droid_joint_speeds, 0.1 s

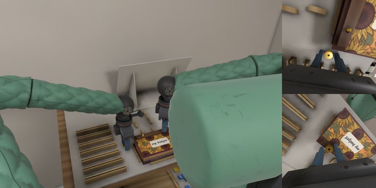R joints 109 49 -110 125 97 -78 -161, 622 -174 79, 0 0 -100, -81 58 0, 33. L joints 112 27 -120 118 99 -64 -6, 637 13 24, 0 0 -100, -100 0 0, 38. Torso joints 529. Base. Camera -32 198 702, 80 -31 -52, -37 -93 -1

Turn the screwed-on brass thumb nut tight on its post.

[0.11, -0.03, -0.16, 0.00, 0.02, 0.11, 1.92, 0.85, -0.02, 0.00, -0.01, 0.00, -0.02, 0.01, 0.01, 0.66, 0.014, 0.000, 0.000, 0.00]
